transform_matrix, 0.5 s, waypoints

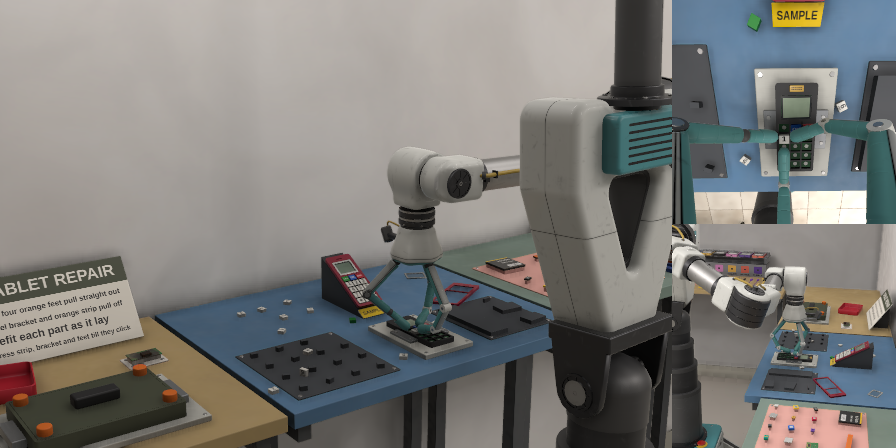R 443 -81 0, 0 0 -100, -57 -82 0, 18, tips 0 -15 167, 13 8 168, -13 7 167. Base. Camera -651 942 608, 76 -59 -26, -62 -79 -1
matrix: 0.824 -0.566 -0.001 0.443 -0.566 -0.824 -0.004 -0.081 0.001 0.004 -1.000 0.000; gripper: 0.018; thumb: 0.000 -0.015 0.167; index: 0.013 0.008 0.168; middle: -0.013 0.007 0.167
base: 0.000 0.000 0.000

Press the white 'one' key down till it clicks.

matrix: 0.824 -0.566 -0.002 0.441 -0.566 -0.824 -0.005 -0.082 0.001 0.005 -1.000 -0.004; gripper: 0.000; thumb: 0.000 -0.005 0.167; index: 0.005 0.003 0.168; middle: -0.005 0.002 0.167
